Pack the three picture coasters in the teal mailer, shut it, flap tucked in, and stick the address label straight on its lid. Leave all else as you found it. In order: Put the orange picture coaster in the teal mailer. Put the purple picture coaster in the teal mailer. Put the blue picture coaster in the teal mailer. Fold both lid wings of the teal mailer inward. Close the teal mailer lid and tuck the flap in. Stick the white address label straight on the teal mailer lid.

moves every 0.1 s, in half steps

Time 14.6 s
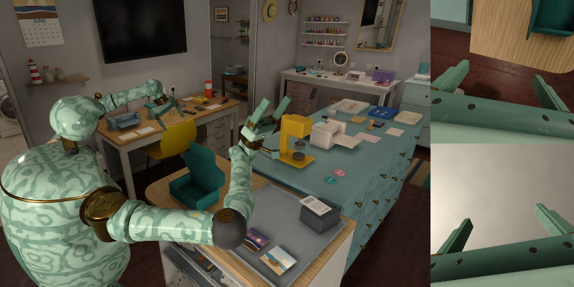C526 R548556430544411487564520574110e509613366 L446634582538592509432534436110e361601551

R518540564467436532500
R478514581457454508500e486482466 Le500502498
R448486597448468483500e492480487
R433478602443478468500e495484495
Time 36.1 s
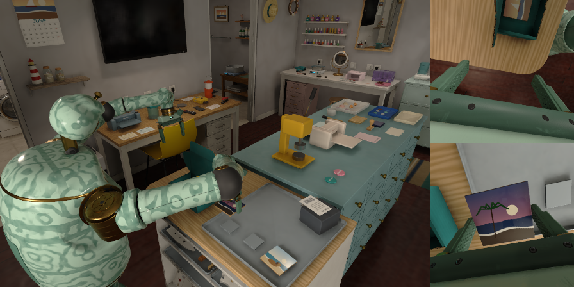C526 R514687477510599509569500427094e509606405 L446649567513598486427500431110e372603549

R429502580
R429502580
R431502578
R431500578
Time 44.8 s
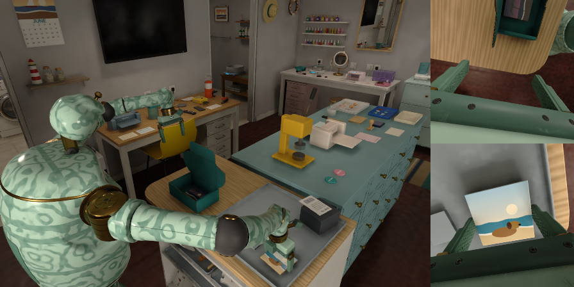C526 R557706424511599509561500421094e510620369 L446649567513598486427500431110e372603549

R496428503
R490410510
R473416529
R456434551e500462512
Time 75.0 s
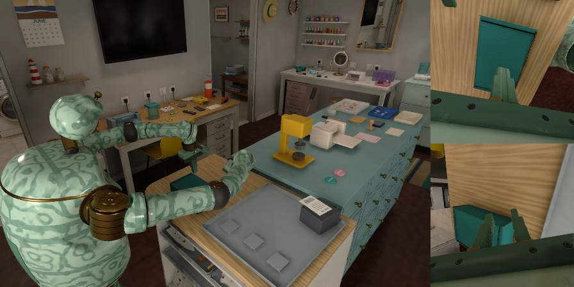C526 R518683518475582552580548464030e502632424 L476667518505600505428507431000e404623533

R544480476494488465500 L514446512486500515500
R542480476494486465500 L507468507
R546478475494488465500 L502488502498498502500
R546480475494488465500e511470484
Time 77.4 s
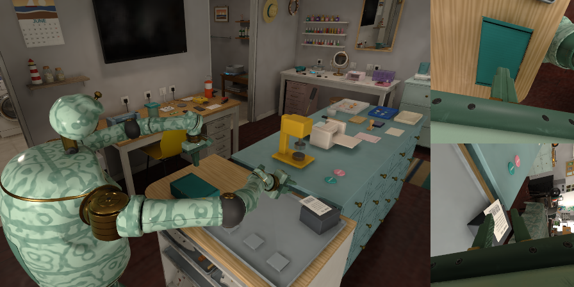C526 R584671485575547546543412519030e511625397 L478661519500600500428500430000e408617529

R537500481497492474500
R518498489498496486500
hold
hold
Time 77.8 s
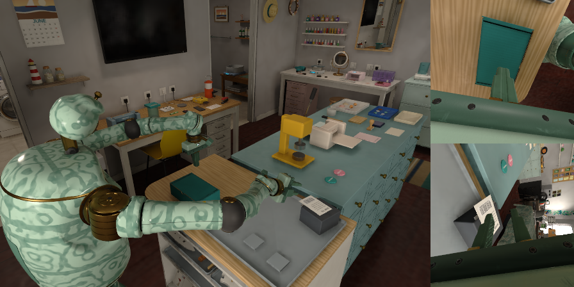C526 R588671483578541548535409522030e511628396 L478661519500600500428500430000e408617529

hold
R500500500
hold
R498506500e499512496 L498506500
R498522500e501548492 L500520500e503518506
R500540500e502584487 L500538500e504528509
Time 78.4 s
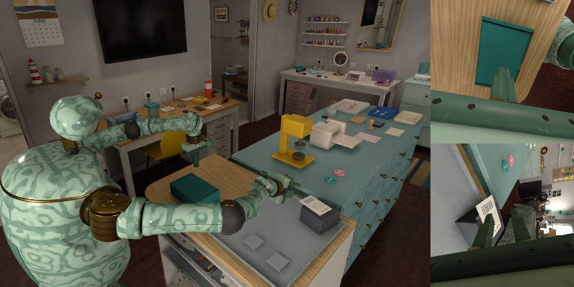C526 R587673483578541548535409521030e511632395 L478663519500600500428500430000e408619530

R502548500e500596488 L500546502e502532514
R502546498e498592490 L500546500e503532516
R500534498e498584490 L498536498e502526514
R498518498e497574492 L495520497e502514512
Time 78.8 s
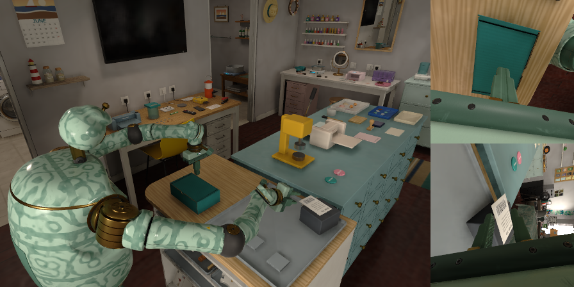C526 R588683483578541548535409522030e511652393 L478672519500600500428500430000e409626533

R498502498e495546497 Le499500506
Re496518499 L498496500
hold
hold
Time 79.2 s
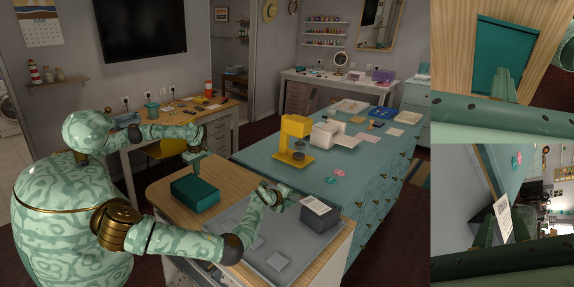C526 R587683483578541548535409521030e511658393 L478673519500600500428500430000e408626534

hold
R504508501506500491500
R507514503513498481500
R507520505516498475500
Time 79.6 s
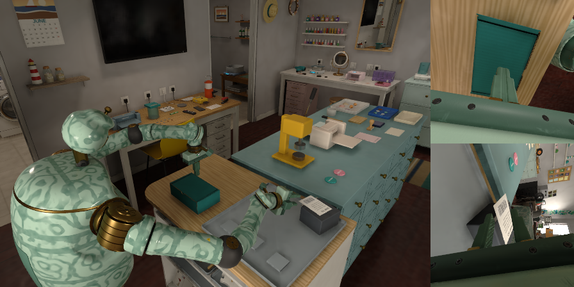C526 R589685483580533550529406517030e509661393 L478674519500600500428500430000e408626534

R509520506517500471500
R512520510519500470500
R516520511516498475500
R519518515509498484500
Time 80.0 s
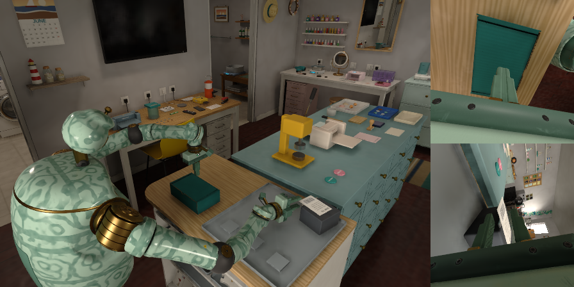C526 R592689485584510553509401505030e503672399 L478674519500600500428500430000e408626534

R523508516
R521500516
R517498513
R509500506
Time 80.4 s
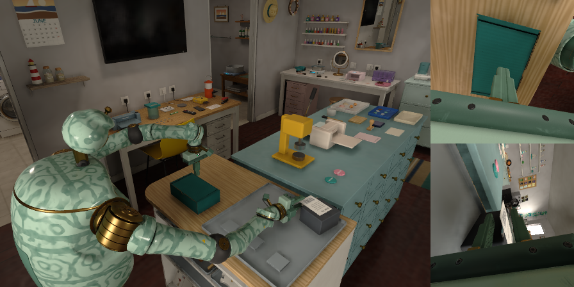C526 R597691489584507554506400504030e502672408 L478674519500600500428500430000e408626534

hold
hold
hold
R498498500500500500470
hold
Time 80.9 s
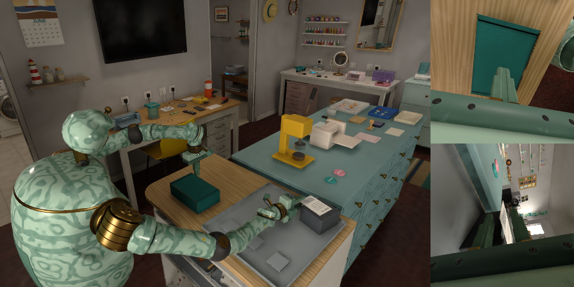C526 R597691489584507554506400504024e502672409 L478674519500600500428500430000e408626534

hold
hold
R500494498
R500482498
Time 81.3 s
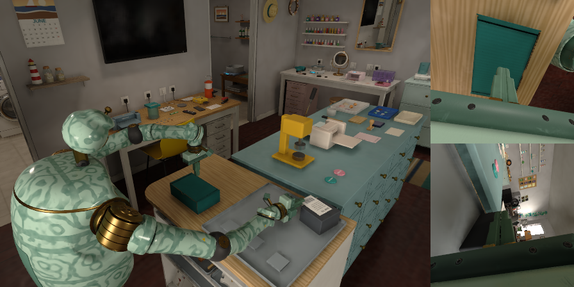C526 R597691489584507554506400504000e502672408 L478674519500600500428500430000e408626534

R500470498
R500466500
R498454502
R495442505
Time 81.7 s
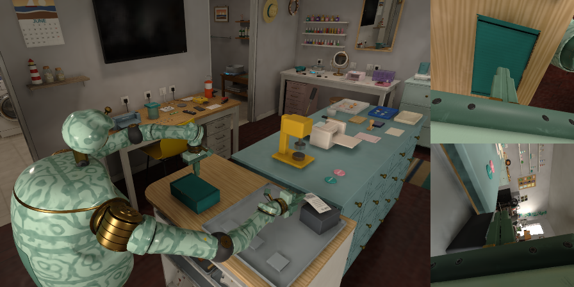C526 R597683489584507554506400503000e504669405 L478674519500600500428500430000e408626534

R494440503
R497446505
R496462503
R498482502
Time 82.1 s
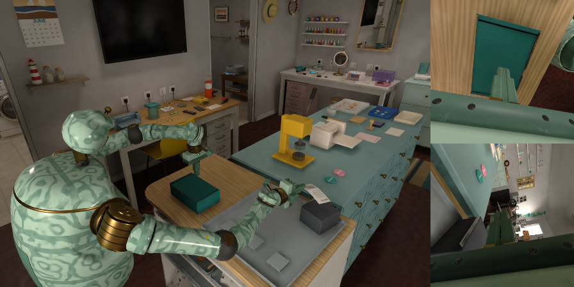C526 R596673490584507554506400504000e507664403 L478674519500600500428500430000e408626534

hold
R498498500
hold
hold
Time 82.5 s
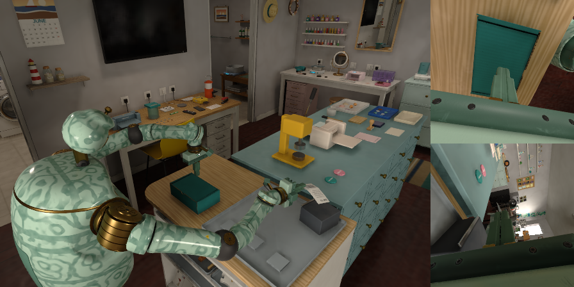C526 R596672490584507554506400504000e507664403 L478674519500600500428500430000e408626534

hold
R471498507
R438498517500498500500
R415500525500496500500
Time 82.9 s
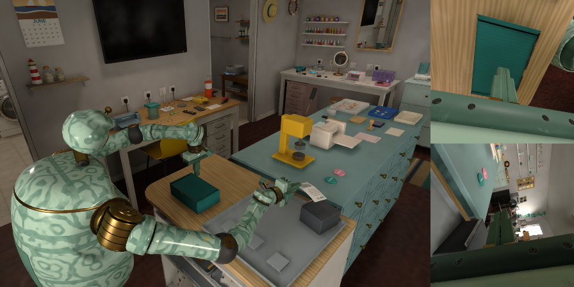C526 R590672492584507554506400504000e507666400 L478674519500600500428500430000e408626534

R404500530
R400502530500496498500e486526490
R398500531e485524497
R398500531502496500500
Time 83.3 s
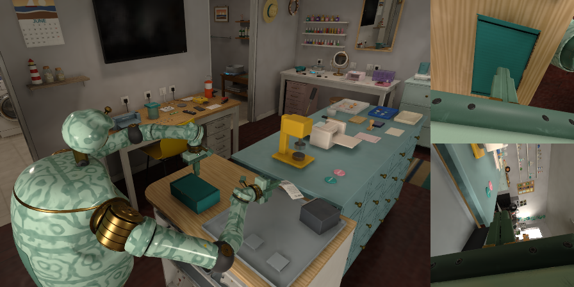C526 R569672498582507556505400504000e504672398 L478674519500600500428500430000e408626534

R398502531502494500500
R398502531500496500500
R398500531500496500500
R396500531500496500500
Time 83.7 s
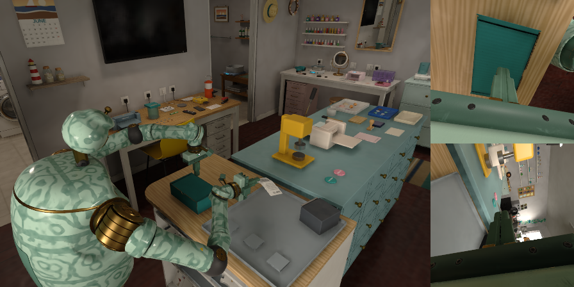C526 R547673505580507559506400504000e498679401 L478674519500600500428500430000e408626534

R396500531500496500500e469530530
R397502529500496500500e467528532
R397500529500496500500e462528535
R397500529500496500500e456528536
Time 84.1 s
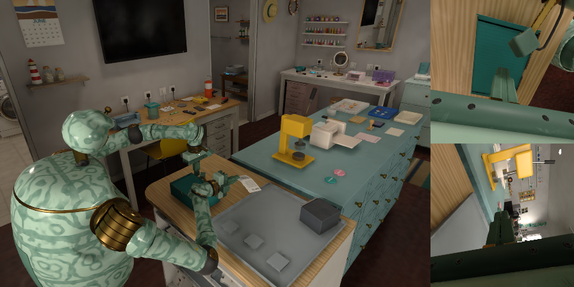C526 R524673511578507562506400504000e490686408 L478674519500600500428500430000e408626534

R397500529500496498500e454526539
R397502529500496500500e452526539
R397500529502496500500e448524540
R399500526502496500500e446520540
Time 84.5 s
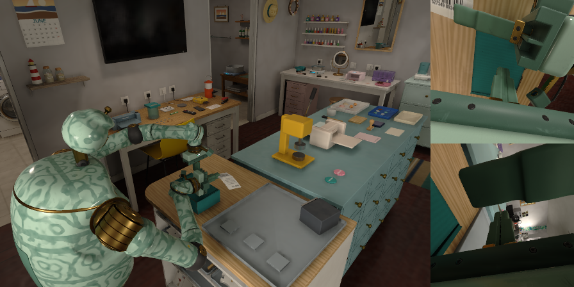C526 R502673518576507564506400504000e480692417 L478674519500600500428500430000e408626534

R399502526500496500500
R403506524500496500500
R407510523500496500500
R390514530500492500500
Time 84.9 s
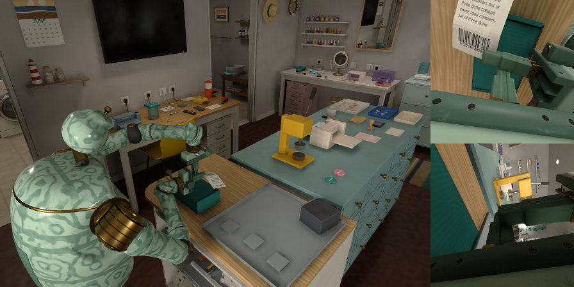C526 R487674521576507565506400504000e471695422 L476674522498600502428500430000e407626535

R502498498500502498500 L502500498500500500500
hold
hold
hold
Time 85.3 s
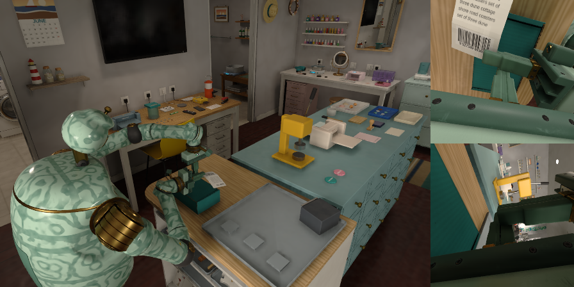C526 R487674521576507564506400504000e470695423 L476674522498600502428500430000e407626535

hold
L498478498
R498500498 L498458498
R488502488 L506454491500502498500
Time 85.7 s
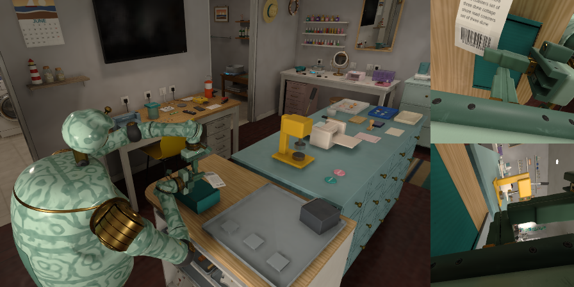C526 R487674521576507564505400504000e470695423 L476671522498600501428500430000e407623535

R478504480500498500500 L516460479
R466506480 L523472471498504498500
R455508486500496500500 L522484474
R446508506 L511494484498502498500
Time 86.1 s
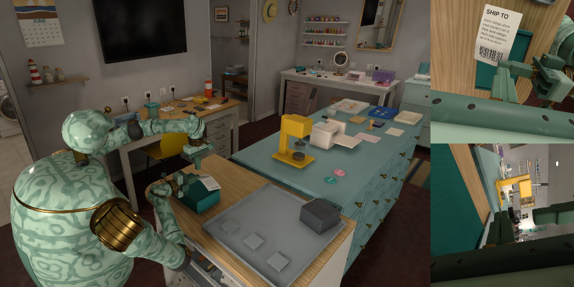C526 R480676517575507566505400504000e467698420 L480664517499600500427500432000e411619530

R445508524500498500500
R447506534500498500500e470494536 L500500500
R450506537498496500500
R457504534
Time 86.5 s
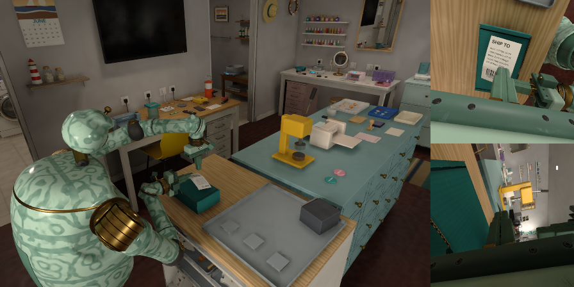C526 R470677523574507567505400505000e460697427 L481664516500600499426500432000e412620530

R464504527500498500500
R478502514 L498498500
hold
hold
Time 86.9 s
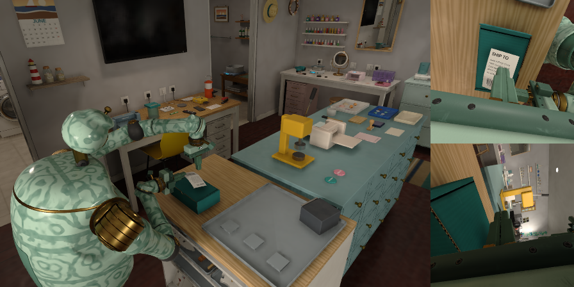C526 R464678528573507567505400505000e456696430 L481664516500600499426500432000e412620530

hold
R498510500500498500500 L500518500
R498522498 L500540500
R500530498 L500556500
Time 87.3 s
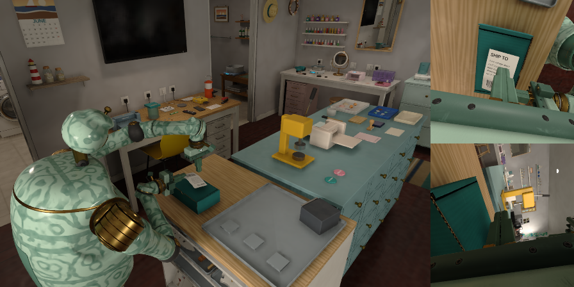C526 R464681528573507568505400505000e456697429 L481668516500600499427500432000e412622530

R500530498500498500500 L500562498
R500528498 L500564498
R502524498 L500564498
R500514500 L500558498
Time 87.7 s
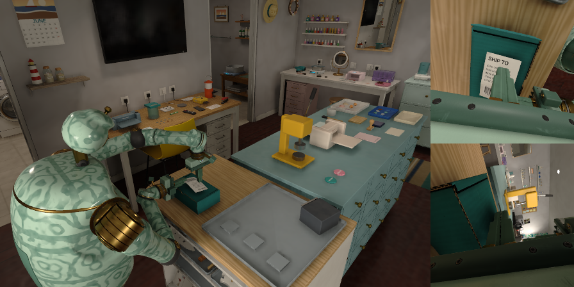C526 R464687528572507569505400505000e456698427 L481680516500600500427499432000e411631531

L500550498500500498500
L500540498
L500532500
L500526500
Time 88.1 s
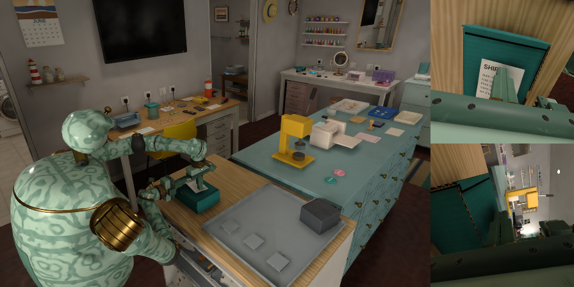C526 R464688528572507569505400505000e456698427 L481692516500600500427500432000e411637532

L500518500
L500514498
L499512496
L500510498
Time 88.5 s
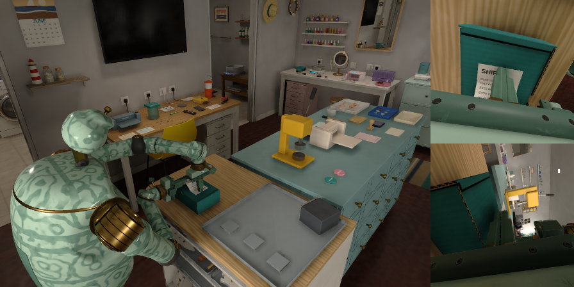C526 R464688527573507568505400505000e456698427 L481695516500600500427500432000e411639531

hold
hold
R498498500500498500520
hold
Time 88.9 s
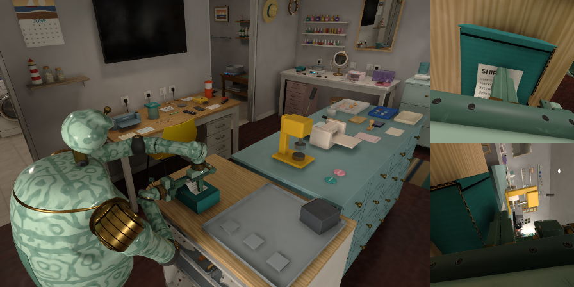C526 R464688527572508569506400505005e456698427 L481695516500600500427500432000e411639531

L500510498
hold
R498496500
R500492500
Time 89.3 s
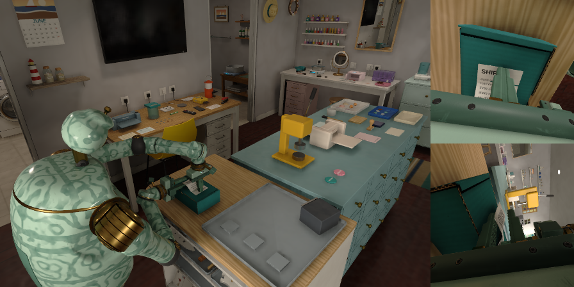C526 R464688528572507569505400505020e456698427 L481695516500600500427500432000e411639531

R493492505
R478494512
R467494518
R465496521e478490526
